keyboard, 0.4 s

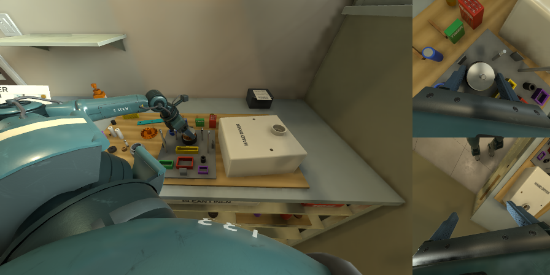R 347 50 92, 0 100 0, -74 0 67, 110. L -80 409 481, 44 86 25, 48 0 -88, 69. Base. Head 42 43. Camera 484, 0 68 73, 100 0 0

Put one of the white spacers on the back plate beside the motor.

L> a31 r54 w3 k1 e1 j2 x32
